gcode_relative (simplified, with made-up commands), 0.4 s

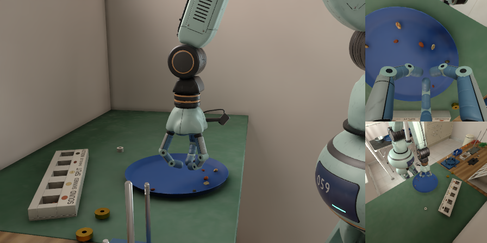R 361 -138 46, 1 0 -100, 51 86 1, 15, tips 0 -15 133, 14 8 133, -14 8 132. Base. Camera 523 631 363, -19 -95 -25, -98 20 0

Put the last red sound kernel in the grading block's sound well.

G91 G1 X-44.8 Y-9.6 Z-18.0 A-0.3 B0.2 C0.5 S15.2
